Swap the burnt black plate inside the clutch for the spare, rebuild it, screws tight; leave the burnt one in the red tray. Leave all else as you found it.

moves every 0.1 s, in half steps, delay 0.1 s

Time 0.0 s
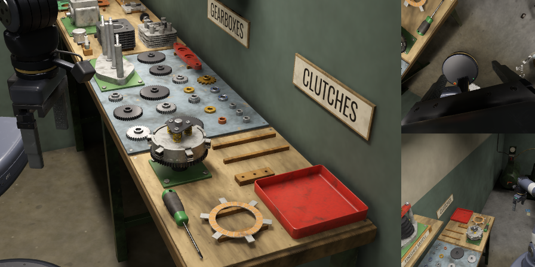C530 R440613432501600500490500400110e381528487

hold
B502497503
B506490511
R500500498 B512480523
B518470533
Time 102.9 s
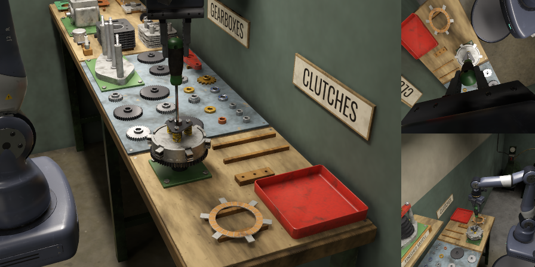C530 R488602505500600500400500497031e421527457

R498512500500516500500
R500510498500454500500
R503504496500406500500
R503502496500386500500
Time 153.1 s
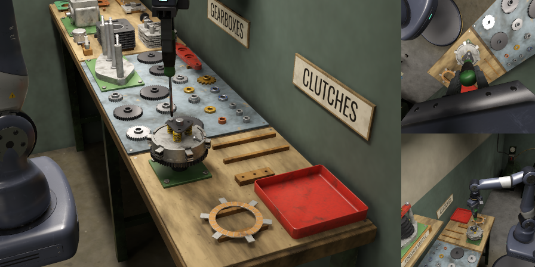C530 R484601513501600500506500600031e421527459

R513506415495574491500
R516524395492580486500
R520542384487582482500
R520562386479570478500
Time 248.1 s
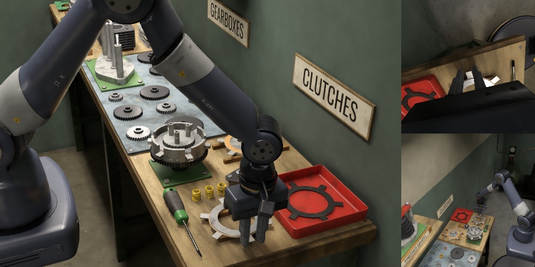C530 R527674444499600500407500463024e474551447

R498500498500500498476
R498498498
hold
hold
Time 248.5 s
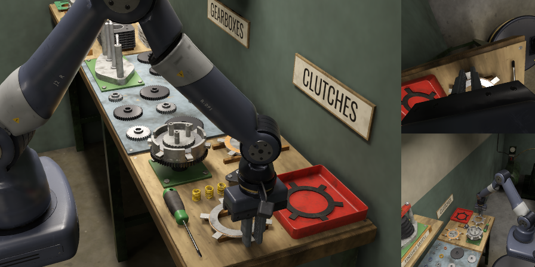C530 R527675444500600500407500463013e474551447

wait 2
R500484500
R500470500
R498476500
R498490500
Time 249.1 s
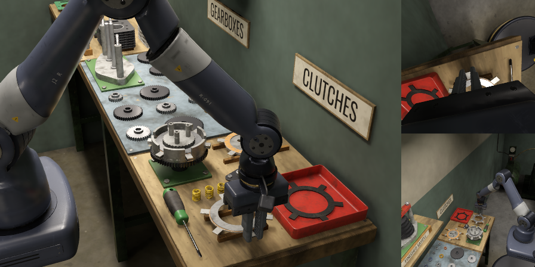C530 R527671444500600500407500463013e472550447

hold
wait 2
R498486500
R498474500
R498470500
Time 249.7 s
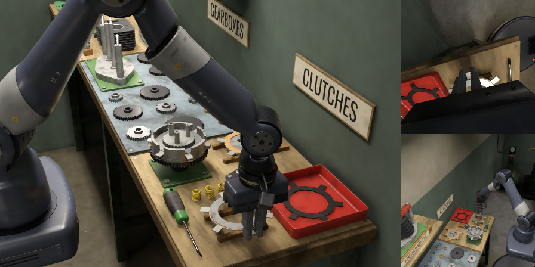C530 R527670444500600500407500463013e471549447

R500472500
R498464502
R495456505
R489448514
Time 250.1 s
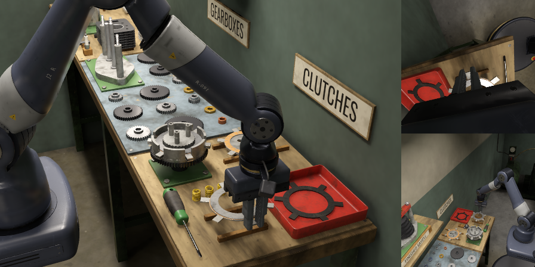C530 R527663444500600500407500463013e467545447

R484442524
R478444533
R472452542
R469462547
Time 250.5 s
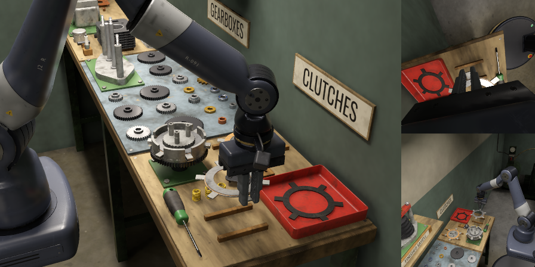C530 R525653448501600500407500462013e459539450

R467468551
R464474555
R462480556
R462486556
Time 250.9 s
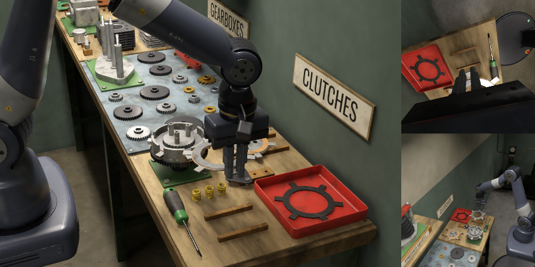C530 R517644460501600500407500462013e450535454

R464490557
R464492557
R462494558
R462496556
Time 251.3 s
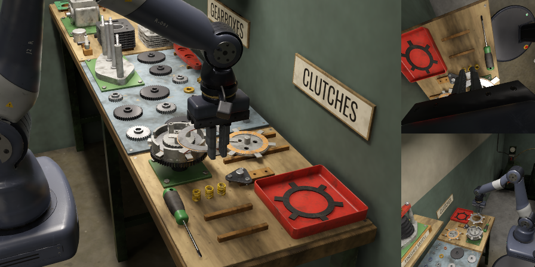C530 R510642471500600500407500463013e444532458

R462498556
R464500557
R464504555500498500500
R470512546
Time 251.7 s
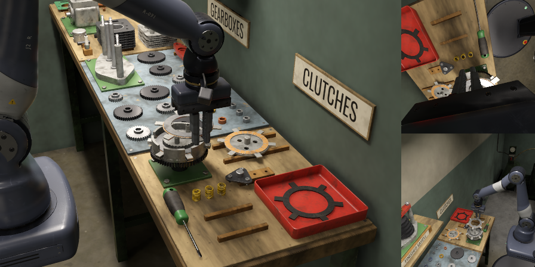C530 R501642486500600500407500463013e439531461

R478520535
R487526518
R495528505
R498530500
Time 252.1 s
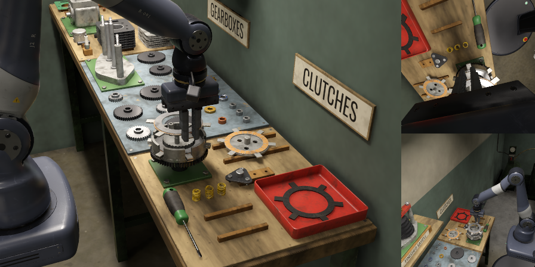C530 R496646494500600500408500462013e440532465

R500528498
R500516498
hold
hold
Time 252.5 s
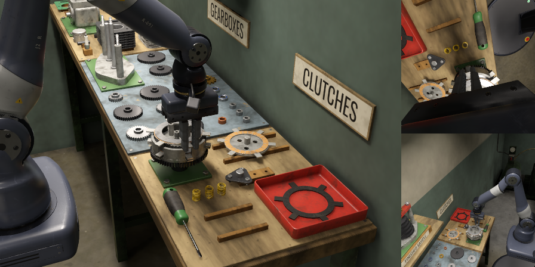C530 R496652494500600500408500462013e443533467

hold
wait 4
R500500498502502500500
R500504498
R500508498
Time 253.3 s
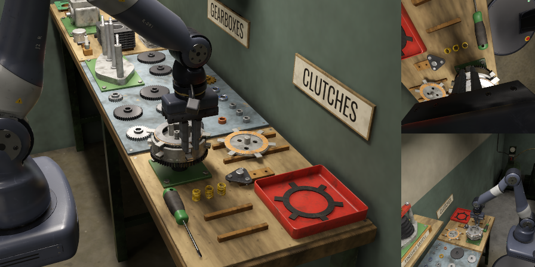C530 R496652493500600500407500463013e443533467

R498510500
R498510500
R498510500
R498510498
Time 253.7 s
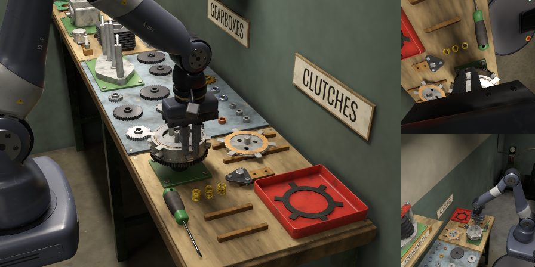C530 R496655493500600500407500463013e445534467

R500510498
R500510500
hold
hold
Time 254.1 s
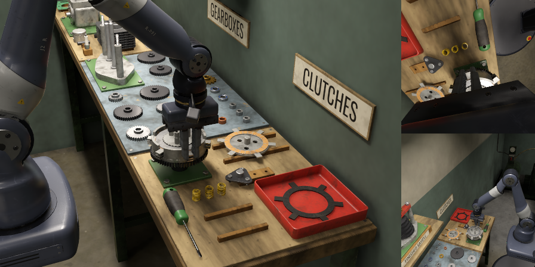C530 R496657493500600500407500463013e446535468

R498498498
hold
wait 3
R502500500
hold
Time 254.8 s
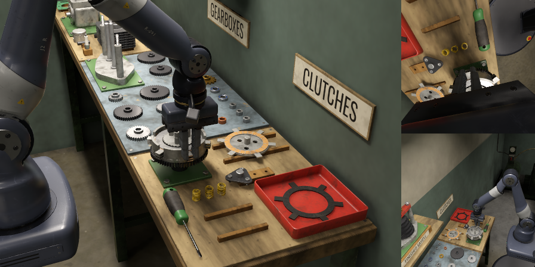C530 R496657493500600500407500463013e446535468

hold
hold
R498500498500500500510
hold
hold
